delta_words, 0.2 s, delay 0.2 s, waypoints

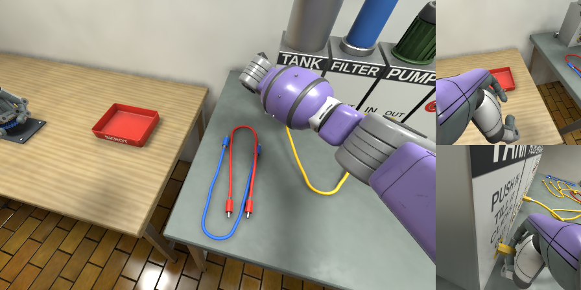R 216 458 492, 9 92 37, 97 0 -22, 2, tips 16 36 104, 18 60 109, 7 45 63, -10 43 56. L -406 309 279, 42 87 -26, -18 -20 -96, 16, tips 17 -25 107, 17 -68 108, 7 -44 75, -10 -40 66. Base. Head 0 52. Camera 500, 0 79 62, 100 0 0

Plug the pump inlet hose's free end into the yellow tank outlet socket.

R left 1 tipnear 1 open 3t501498500i500503500m500499500r500500500 L right 0 ccw 1 close 1t500501500i500499501m500500500r500500500 B500500500 E501500
